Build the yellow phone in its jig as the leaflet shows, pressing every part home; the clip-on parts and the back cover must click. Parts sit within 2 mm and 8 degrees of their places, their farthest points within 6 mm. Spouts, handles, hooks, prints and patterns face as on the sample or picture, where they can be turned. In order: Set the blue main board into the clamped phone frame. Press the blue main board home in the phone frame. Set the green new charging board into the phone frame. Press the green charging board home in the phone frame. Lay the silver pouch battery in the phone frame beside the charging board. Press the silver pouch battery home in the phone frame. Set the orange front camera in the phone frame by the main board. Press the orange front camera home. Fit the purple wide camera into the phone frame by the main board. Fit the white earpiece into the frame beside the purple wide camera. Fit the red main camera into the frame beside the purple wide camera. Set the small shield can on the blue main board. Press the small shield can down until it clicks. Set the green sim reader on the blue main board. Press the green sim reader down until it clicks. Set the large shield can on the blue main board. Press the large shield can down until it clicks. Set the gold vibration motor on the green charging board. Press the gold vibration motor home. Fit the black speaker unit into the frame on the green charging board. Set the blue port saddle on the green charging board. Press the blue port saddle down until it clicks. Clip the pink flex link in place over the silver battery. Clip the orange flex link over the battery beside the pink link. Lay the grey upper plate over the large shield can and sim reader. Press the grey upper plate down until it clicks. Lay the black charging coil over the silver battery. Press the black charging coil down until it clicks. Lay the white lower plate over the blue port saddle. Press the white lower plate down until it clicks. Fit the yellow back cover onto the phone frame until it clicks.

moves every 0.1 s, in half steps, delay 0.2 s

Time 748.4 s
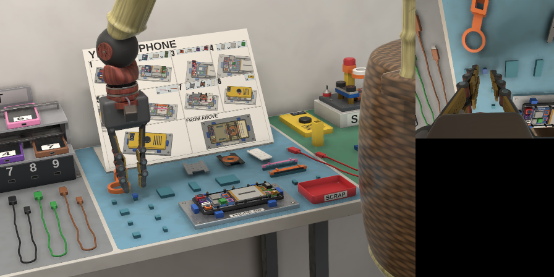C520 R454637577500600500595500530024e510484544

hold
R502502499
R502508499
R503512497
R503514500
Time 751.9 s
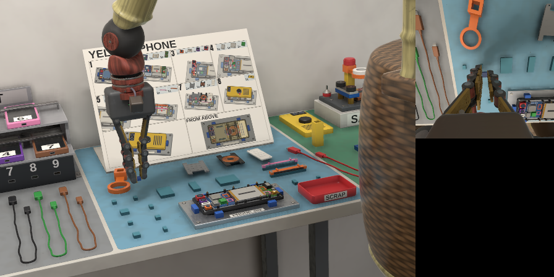C520 R459631576498600500595502530011e514476544

R614496481499500508500
R623496479499500508500
R623496479499500508500
R622496478501500507500e558480514
R621496480501500507500
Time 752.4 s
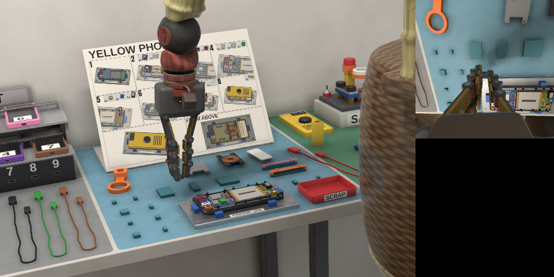C520 R485631572491600500595508530011e527465547

R621496480498500507500
R616496480499500508500
R606498478499500506500e583506484
R589502479501500504500
R562508488e540508498
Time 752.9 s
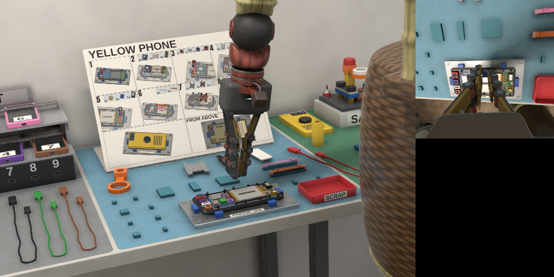C520 R514631567483599500594516529011e552464542

R542516491498498501500
R523518494
R510516497500500500500
R506508498
hold
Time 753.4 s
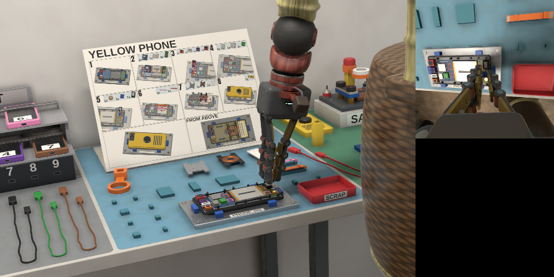C520 R525634565481598500594518530011e560467540

hold
hold
hold
R500502500
R500504500497498500500
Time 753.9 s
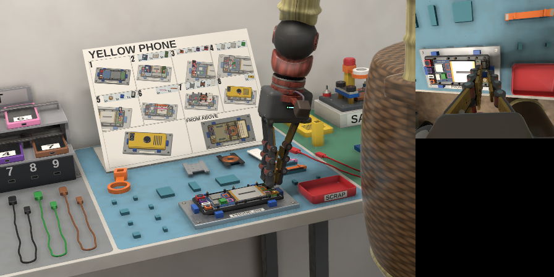C520 R526635565481598500594518530011e560468540

R500506500
R501506502
R504506499
R504502499
hold
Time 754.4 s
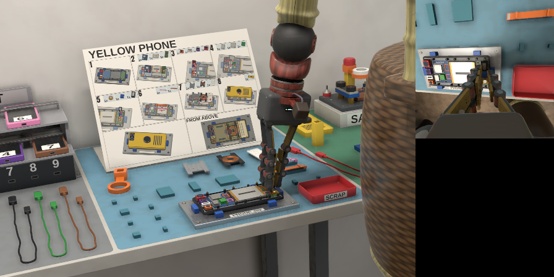C520 R525637565482598499594518530011e559469541

R503500497
hold
hold
R503494497
R503488497
hold
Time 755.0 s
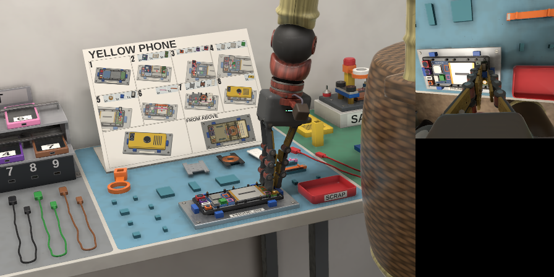C520 R525637565482598499594518530011e559470541

hold
hold
R503496500
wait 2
R502500499497500500500
R502502499
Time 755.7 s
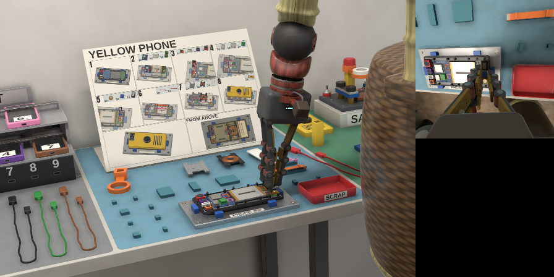C520 R525636565482598499594518530011e559468541

R503504500
hold
R503502497
hold
R503500497
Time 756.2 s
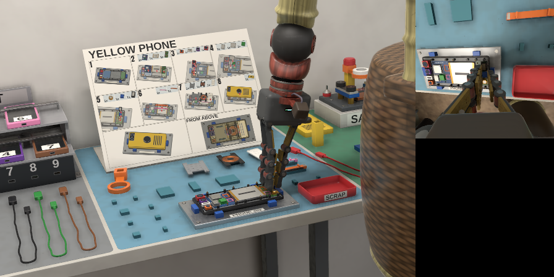C520 R525637565482598497594518530011e558469543

R503498500
hold
hold
hold
R503498500500500500505
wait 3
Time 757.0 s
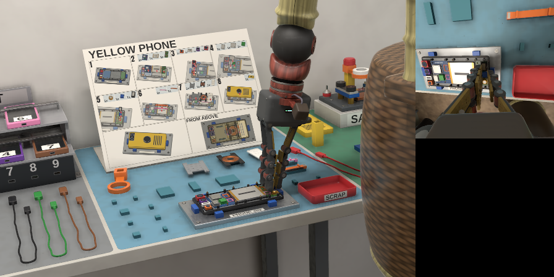C520 R525637565482598497594518530011e558470543

hold
R503496497
hold
hold
R502498499
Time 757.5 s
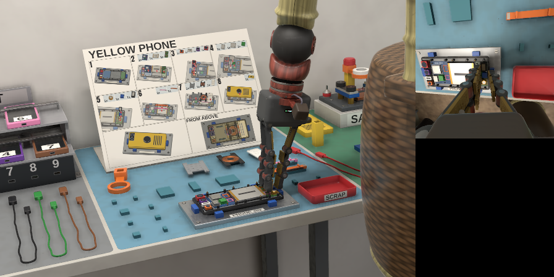C520 R525637565482598497594518530016e558470543

hold
hold
hold
R504490499
R503484497
R496482498
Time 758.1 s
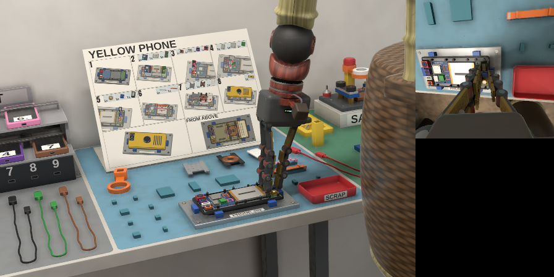C520 R525637565482598497594518530016e558469543

R491488495497500500500
R485494494496500498500
R485498494496500498500
R489502496497500500500
R496504495
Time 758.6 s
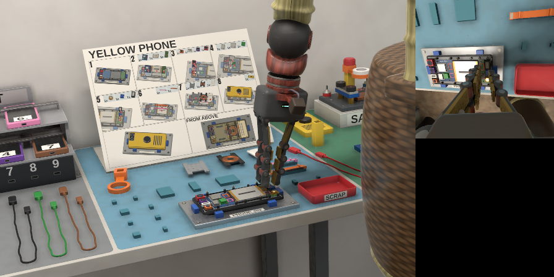C520 R523635565483598496594518530016e555467544

R500508497
R500514497
R499518498
R498500501
hold
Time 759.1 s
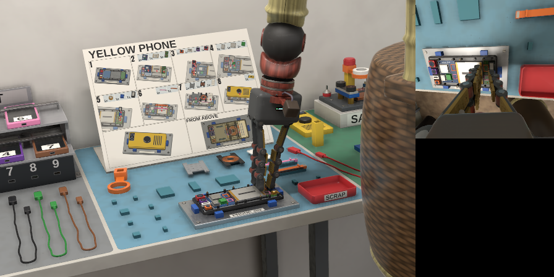C520 R522636564483598495594518529016e554468544

hold
hold
hold
R503488500500500500540
R503480500500500500540
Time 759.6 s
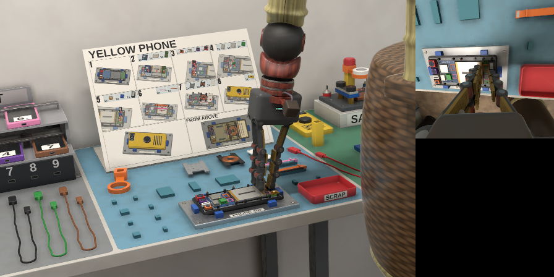C520 R521636564483598495594518529016e554468545

R504472505500500500540
R507472512500500500540
R509480529502500499540
R514492545502500496540
R519498567502500493535
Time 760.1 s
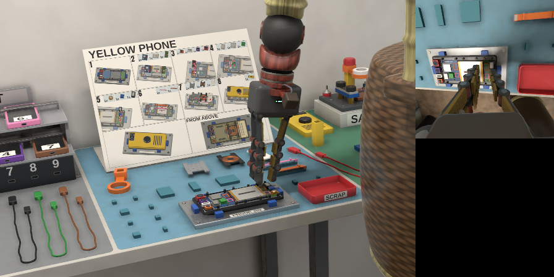C520 R522631566483598495594517529029e554463546

R522498586502500490500
R526498598504500489500
R527498602504500489500
R528498604504500489500
R527498599504500489500
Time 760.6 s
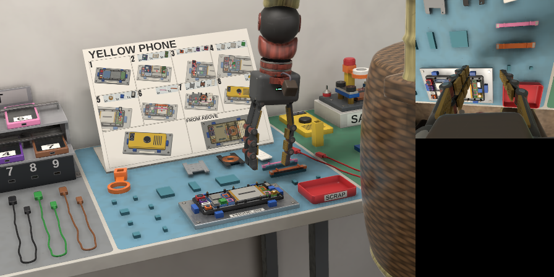C520 R526631586490599497595510530068e552463564

R526498585505500491500
R522498570504500492500
R515506550503500495500
R510516534503500495500
R506522513
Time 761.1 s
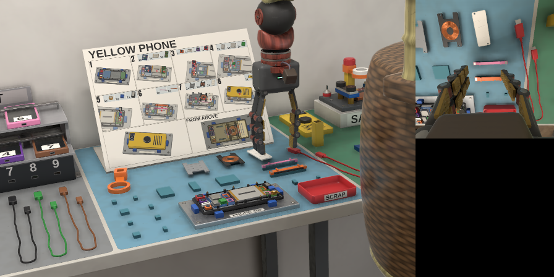C520 R532631608498600499595502530068e554466574

R502518506
R502510499
hold
hold
hold
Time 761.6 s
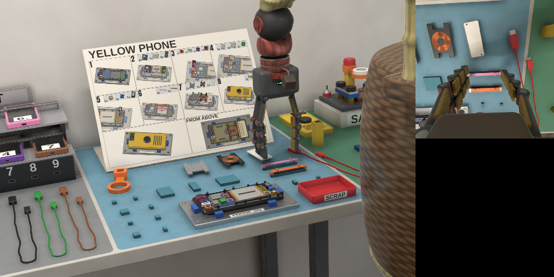C520 R533636611500600500595500530068e553470575

hold
R502502499
R502508499
R503514497
R502514499
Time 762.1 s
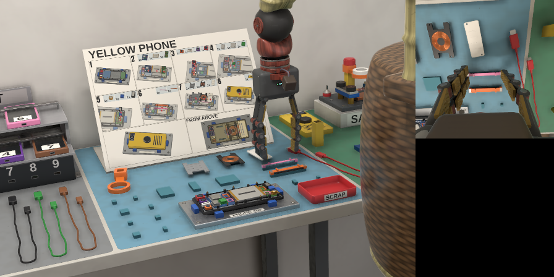C520 R533637611500600500595500530068e552471576

R502512499
R502508499
hold
hold
hold
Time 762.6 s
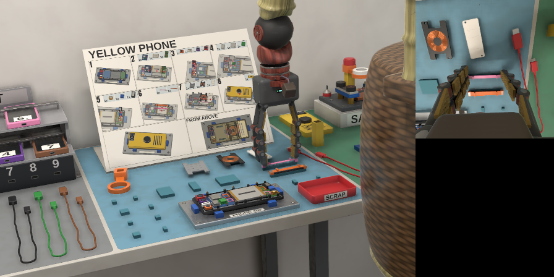C520 R533640611500600500595500530068e552474577

hold
R502498499500500500481
hold
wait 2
R504496499
hold
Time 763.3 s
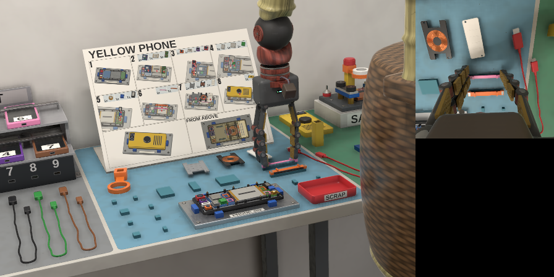C520 R532640611500600500595500530058e552474577

hold
R502498499500500500494
hold
hold
hold
hold
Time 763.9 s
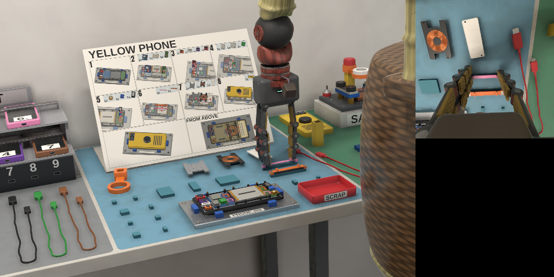C520 R533640610500600500595500530054e552474577

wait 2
R502486499
R502472499
R500458497
R501454492
R495462481
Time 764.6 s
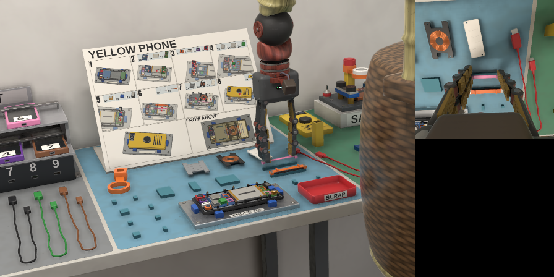C520 R532636610500600500595500530054e552470575

R490476466
R482490447
R474496431501500502500
R467496416
R464496406
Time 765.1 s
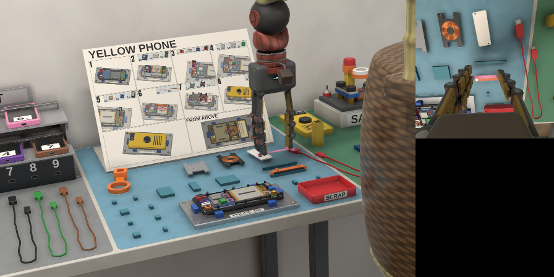C520 R530631602500600500595500530054e551465571

R464496400
R461498400501500502500
R464496403
R465498404
R470496416
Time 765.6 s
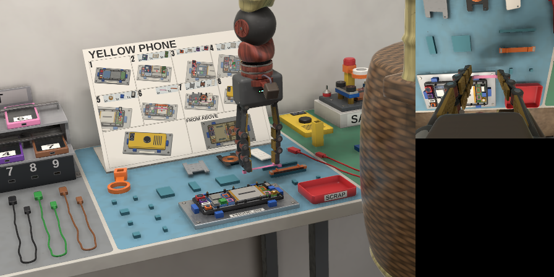C520 R520631579500600502595500530054e540461559

R476498429
R482500450
R489508465
R496512483
R501512492501500502500
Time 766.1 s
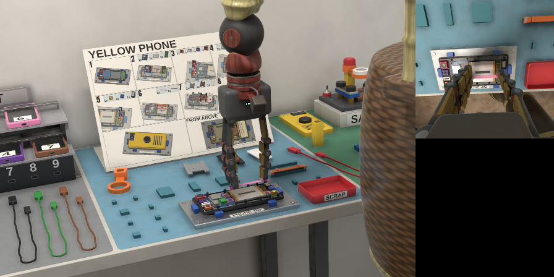C520 R513632561499600502595500530054e531461545

R502506499
hold
hold
hold
R504500499503500500500
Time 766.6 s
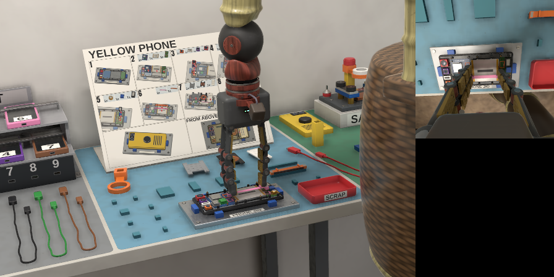C520 R512634560499600503595500530054e531463545

R504504499
R503504497504500502500
R503502497
R503502497
hold
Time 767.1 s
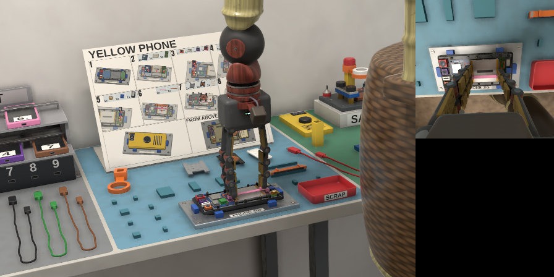C520 R512635560499600505595500530054e532464543

R503502500
R503502500
R503506497500500500500
R503510497
R503516497
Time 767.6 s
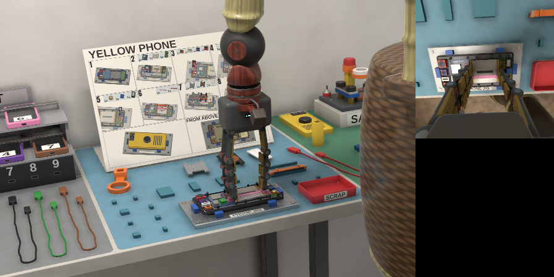C520 R512636560499600505596500530054e533465542

R503520497
R503522497
R503520497
R503512497
R503502497
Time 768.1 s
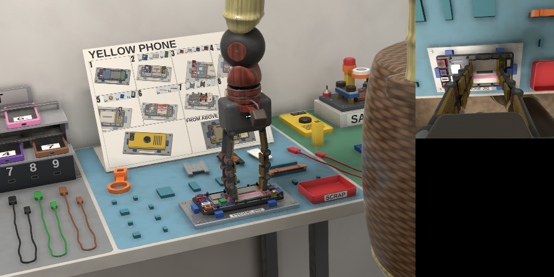C520 R513636560499600505595500530054e532466543

R503500497
hold
hold
R503500497500500500510
R503500497500500500506
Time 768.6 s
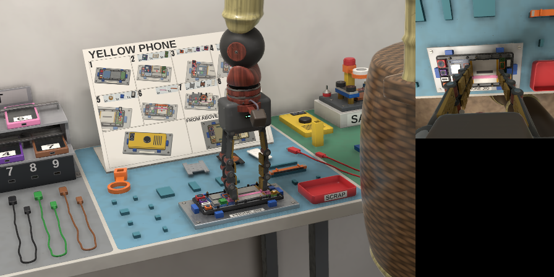C520 R513636560499600505595500530054e533466542

hold
hold
hold
hold
hold
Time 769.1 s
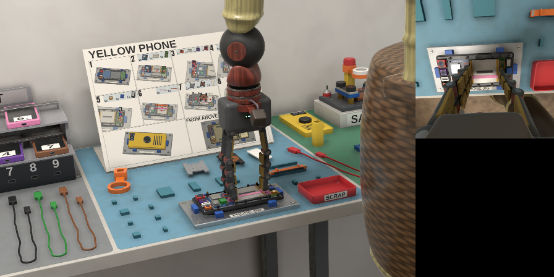C520 R512636560499600505596500530060e533466542

hold
R504490499500500500508
R503480500
R504470505
R509468511
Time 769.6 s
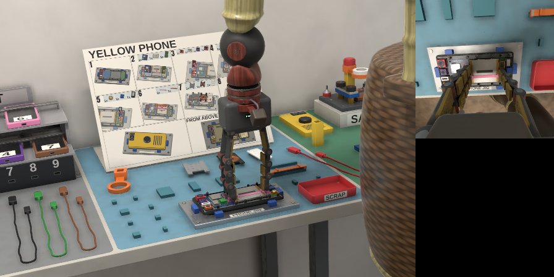C520 R513635560499600504596500530060e533464542

R518478524
R526490538
R537498558497500500500
R545498574
R553498586497500500500
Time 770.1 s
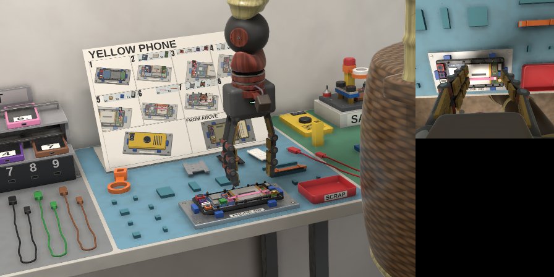C520 R517631567499600504595500530068e536460549

R557498591499500498500
R557496591497500497500
R554496588
R547496576499498498500
R539498563
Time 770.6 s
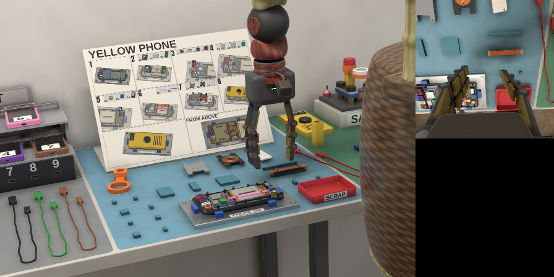C520 R530631589500600501596500529068e547462565

R528506544499500498500
R520516528
R509522514
R505520503
R503512500
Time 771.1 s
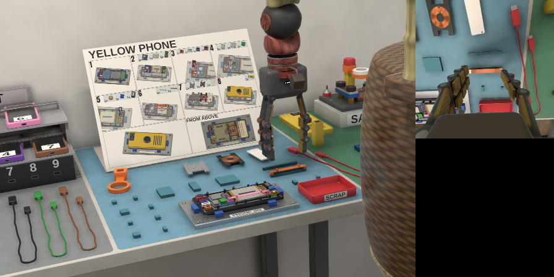C520 R536634600500600499595500530068e553466572

hold
hold
R503496497
hold
R502500499
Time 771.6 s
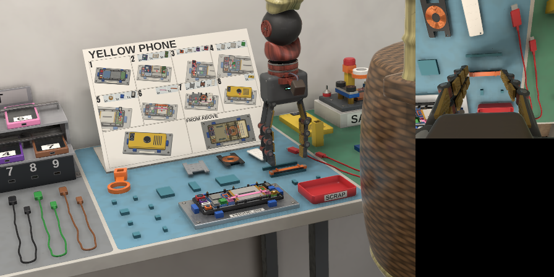C520 R536636600500600500595500530068e552467573

R502504499
R502510499
R503512497
R503512497
R502510499501500502500
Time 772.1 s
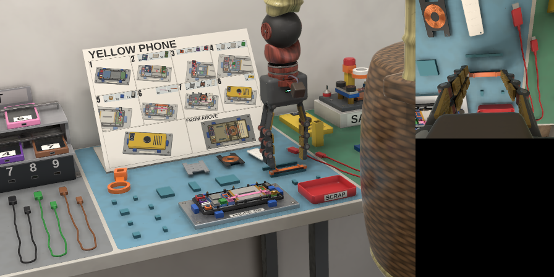C520 R536638600500600500595500530068e552469573

R503506500
hold
hold
hold
R502498499500500500481
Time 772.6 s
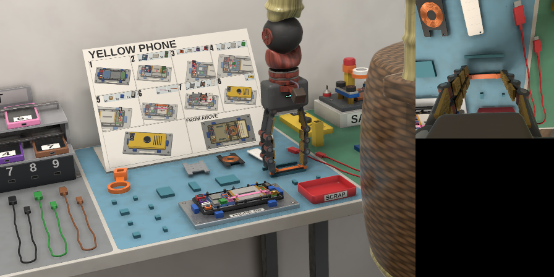C520 R536640600500600500595500530068e551471574

hold
hold
hold
hold
hold
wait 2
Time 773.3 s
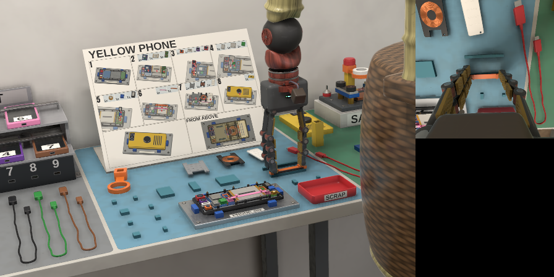C520 R536640600500600500595500530055e551471574

hold
R502496499500500500494
Re493504516
hold
R504498499
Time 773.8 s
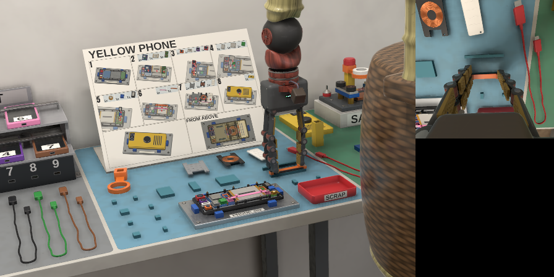C520 R536640600500600500595500530054e551471574

hold
hold
hold
hold
R500486500
R502472499
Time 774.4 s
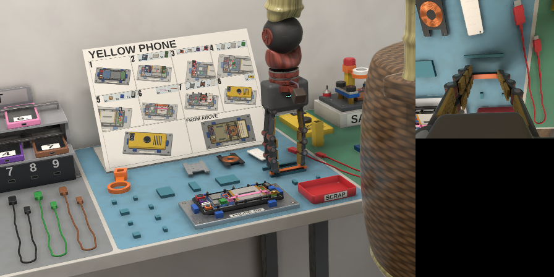C520 R536640600500600500595500530054e551471575

R500458497
R499454493
R492462484
R481476471
R469490453500500500500
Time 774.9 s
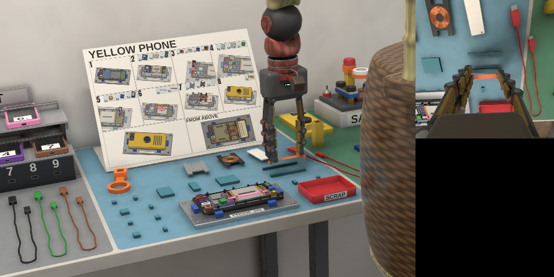C520 R535632599500600500595500530054e552463571

R457496442
R447498427501500502500
R444498419
R443496415
R445496418501500502500
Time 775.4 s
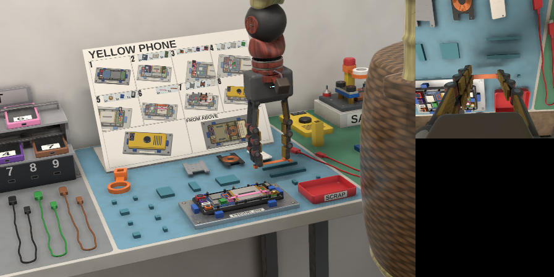C520 R525631586500600501595500530054e544461564

R452496429
R460498439
R470502457
R481508471
R492512484
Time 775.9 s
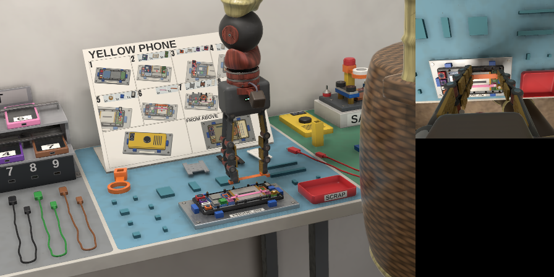C520 R512631567500600502595499530054e531461549

R499512493
R503506497
hold
hold
hold
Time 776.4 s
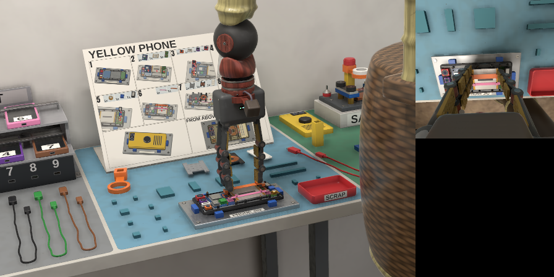C520 R511634565500600502595500530054e529463549

R502498499
R502500499501500502500
R503502500504500502500e494508499
R504502499e495506497
R502502499e494508499
R502502499501500502500e494508499
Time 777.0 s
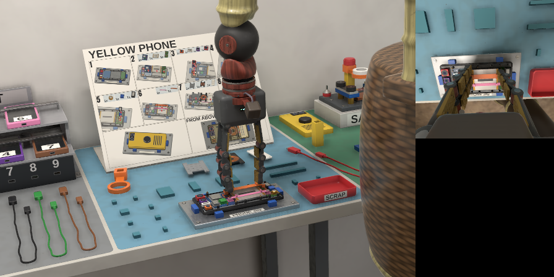C520 R511635565499600504595500530054e529464549

hold
R503502497
hold
R502504499
R502510499
